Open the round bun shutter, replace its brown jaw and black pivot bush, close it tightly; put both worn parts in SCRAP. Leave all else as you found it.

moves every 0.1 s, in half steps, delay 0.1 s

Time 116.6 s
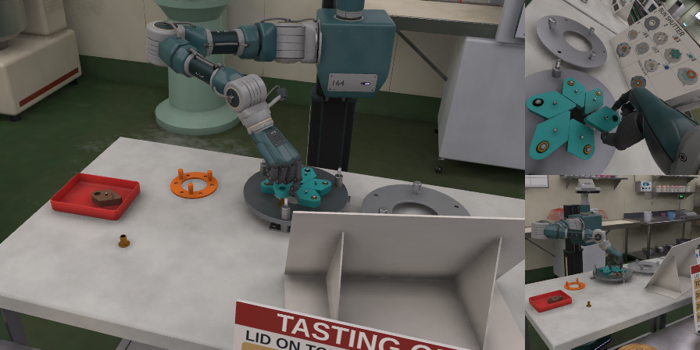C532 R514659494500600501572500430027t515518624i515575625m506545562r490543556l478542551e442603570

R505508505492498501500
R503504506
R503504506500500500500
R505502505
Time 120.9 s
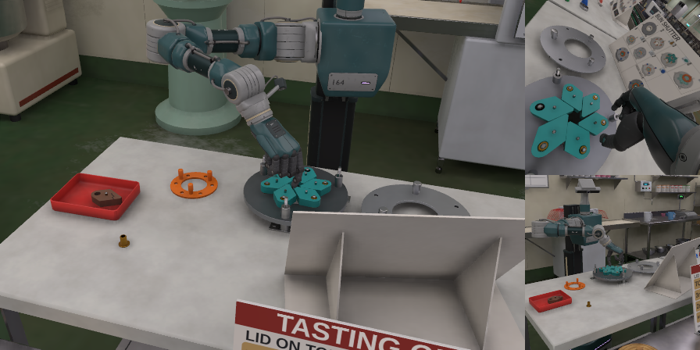C532 R514652494502600503573500432034t515513624i515580625m506544574r490540566l478539560e442601570

R502494502
hold
hold
B499501495
B498501482
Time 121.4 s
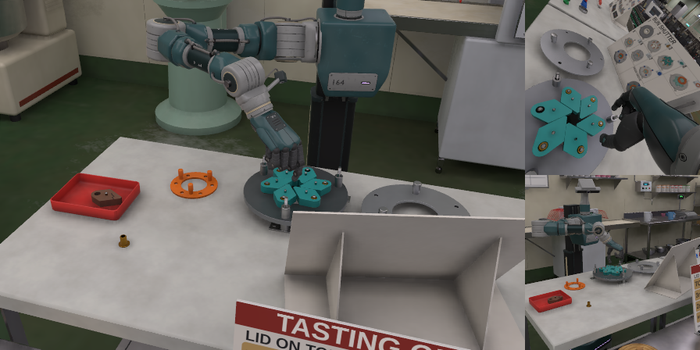C532 R514649494502600503573501432034t515513625i515580625m506544574r490540566l478539560e443601570

B495501463
B493501446
B491502437
B491502436
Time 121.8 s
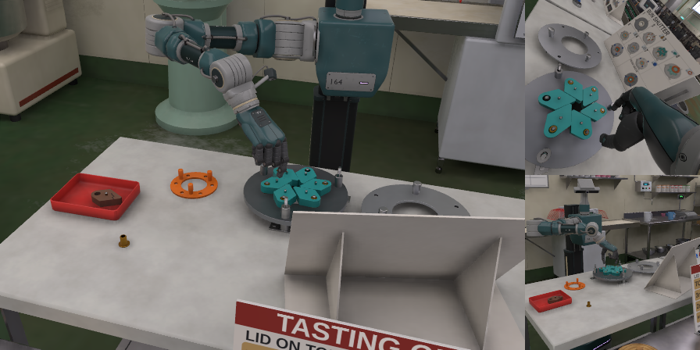C532 R504649500502600503567501426034t515513625i515580625m506544574r490540566l478539560e439601583

B492502443
B495501456
B497501475
hold
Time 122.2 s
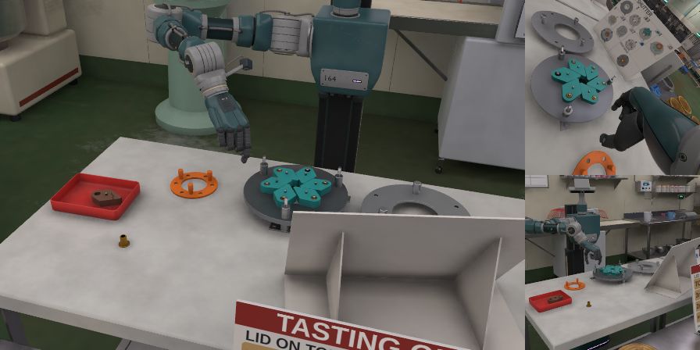C532 R486649515503600502554500416034t515513625i515580625m506544574r490540566l478539560e436601606

hold
hold
hold
hold
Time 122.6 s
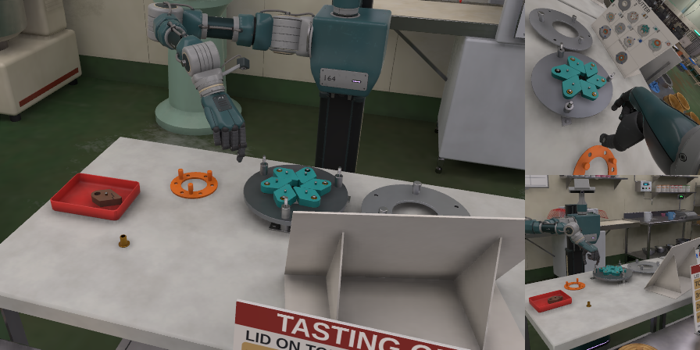C532 R485649516503600503552501415034t515513625i515580625m506544574r490540566l478539560e436601608

R525494504500496500500t500499500i500501500
R550490506498492500500
R572494506498490502500
R581500509498488502500
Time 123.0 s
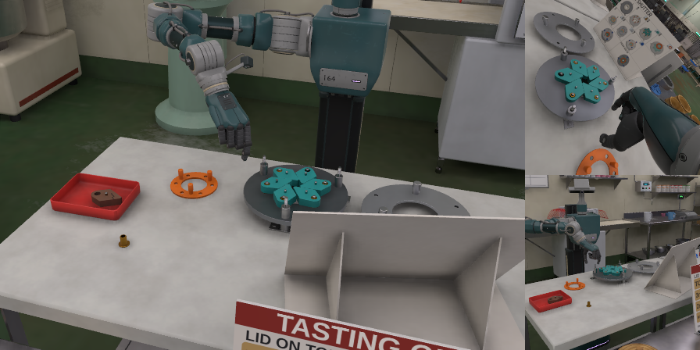C532 R489648517503600502555500416035t515512624i515581625m506544574r490540566l478539560e436600607

R595508510498486502500
R607512510498484500500e517482444
R611518510498482500500
R607522510498484500500
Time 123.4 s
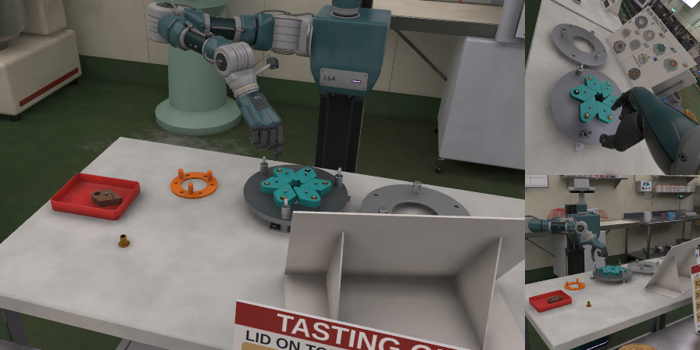C532 R508649518501600501563500422035t515512624i515581625m506544574r490540566l478539560e439597597

R591524511498486500500
R573524510498488500500
R554526507498492500500
R539528505498496500500e513502471
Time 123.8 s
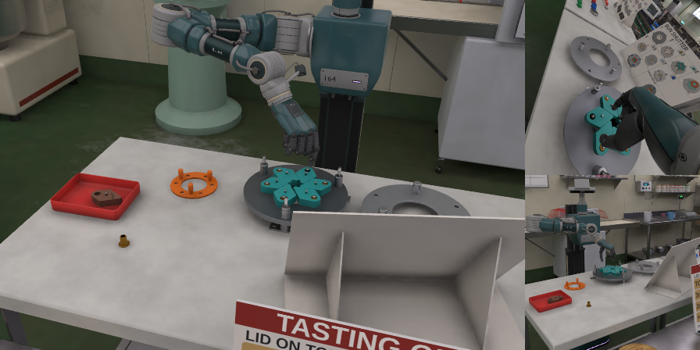C532 R525654519500600501570500428035t515512624i515581625m506544574r490540566l478539560e444596584

R521520503
hold
R502500502
R502498502500498500500
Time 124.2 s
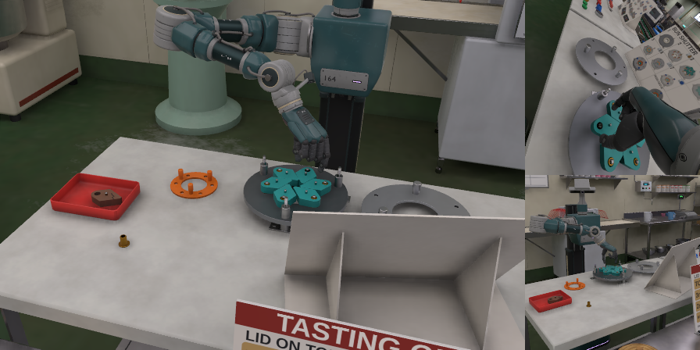C532 R531658520500600500572500430035t515512624i515581625m506544574r490540566l478539560e446596580

hold
hold
hold
hold
R503510504
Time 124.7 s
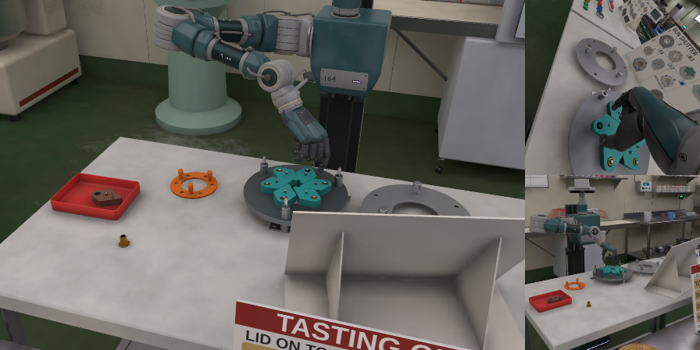C532 R532658520500600500572500431035t515512624i515581625m506544574r490540566l478539560e446596580

R505520505
R505526505
R503524504
R502520502
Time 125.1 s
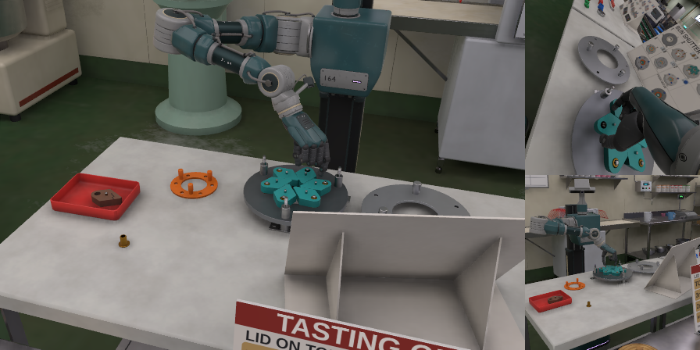C532 R532662520500600500572500431035t515512624i515581625m506544574r490540566l478539560e446598579

R500516500
R500512500
R498508498
hold
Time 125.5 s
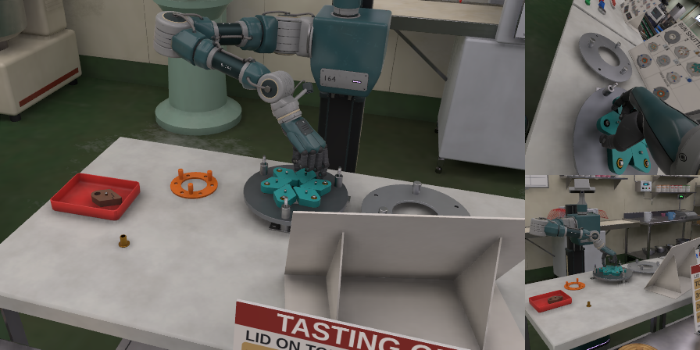C532 R531665520500600500572500431035t515512624i515581625m506544574r490540566l478539560e446600579

hold
R502500500
hold
Ri500501500
